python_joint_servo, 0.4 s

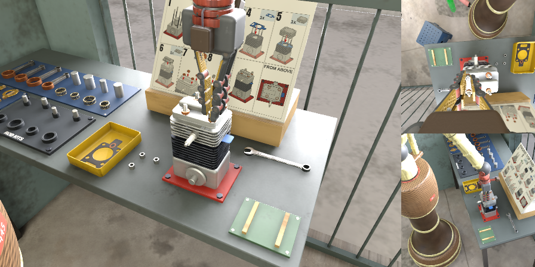R joints -13 21 37 89 1 33 149, 572 125 225, 0 0 -100, -68 73 0, 11. Torso joints 408. Camera 403 -329 542, 24 75 -62, 95 -31 -1
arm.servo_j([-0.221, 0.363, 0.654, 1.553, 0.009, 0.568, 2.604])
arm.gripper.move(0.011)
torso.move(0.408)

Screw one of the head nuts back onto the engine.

arm.servo_j([-0.221, 0.365, 0.653, 1.551, 0.007, 0.571, 2.614])
arm.gripper.move(0.026)
